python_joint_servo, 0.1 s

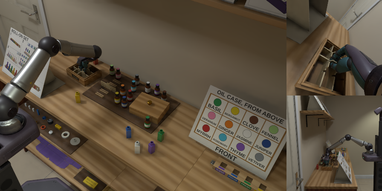R joints -5 65 -5 57 -125 -61 71, 682 164 45, 3 9 -100, 14 99 9, 1, tips 14 38 124, 23 53 125, 6 54 126, -10 42 56, -22 42 51. Torso joints 724. Base. Camera -330 -1042 1207, 60 43 -67, 59 -80 2
arm.servo_j([-0.095, 1.133, -0.093, 0.999, -2.177, -1.065, 1.244])
arm.gripper.move(0.001)
arm.move_thumb(0.014, 0.038, 0.124)
arm.move_index(0.023, 0.053, 0.125)
arm.move_middle(0.006, 0.054, 0.126)
arm.move_ring(-0.010, 0.042, 0.056)
arm.move_little(-0.022, 0.042, 0.051)
torso.move(0.724)
base.move(0.000, 0.000, 0.000)

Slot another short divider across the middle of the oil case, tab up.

arm.servo_j([-0.095, 1.127, -0.094, 1.004, -2.178, -1.067, 1.245])
arm.gripper.move(0.007)
arm.move_thumb(0.014, 0.034, 0.124)
arm.move_index(0.023, 0.057, 0.125)
arm.move_middle(0.006, 0.058, 0.126)
arm.move_little(-0.021, 0.041, 0.052)
